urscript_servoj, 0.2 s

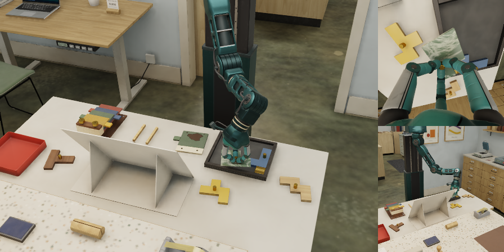R joints -40 30 69 -36 -94 -109, 466 251 942, -11 -3 -99, -79 61 7, 6, tips 0 -9 151, 11 6 152, -10 6 152. Torso joints 809. Base. Camera 1545 621 1995, -70 -36 -62, -43 90 -4
servoj([-0.7025, 0.5311, 1.2053, -0.6332, -1.6491, -1.8940])
rq_move(245)
set_thumb([0.000, -0.009, 0.151])
set_index([0.011, 0.006, 0.152])
set_middle([-0.010, 0.006, 0.152])
set_torso([0.809])
set_base([0.000, 0.000, 0.0000])

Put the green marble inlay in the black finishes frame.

servoj([-0.7027, 0.5368, 1.1946, -0.6340, -1.6472, -1.8925])
rq_move(212)
set_thumb([0.000, 0.013, 0.137])
set_index([-0.023, -0.010, 0.126])
set_middle([0.023, -0.009, 0.126])
set_base([-0.032, 0.001, -0.0955])
